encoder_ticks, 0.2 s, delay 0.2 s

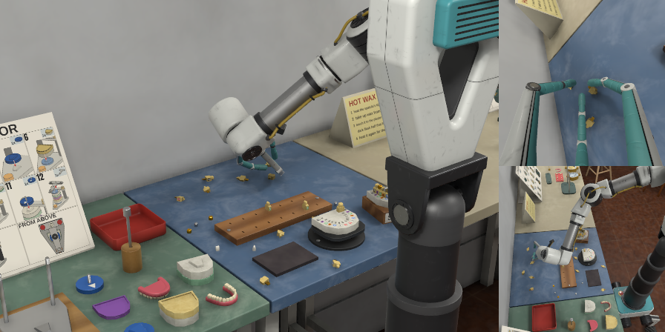R joints 70 8 -124 59 49 -80 -41, 708 -213 36, 35 -65 -67, -32 59 -74, 27, tips 0 -20 199, 17 10 199, -17 10 199. Torso joints 515. Base. Camera -753 878 869, 74 -52 -42, -58 -82 -1
2846,2136,632,2722,2607,1137,1576,27,0,-20,199,17,10,199,-17,10,199,515,0,0,2048

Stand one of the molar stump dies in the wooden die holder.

2841,2134,631,2715,2599,1139,1571,27,0,-20,199,18,10,199,-18,10,199,515,0,0,2048
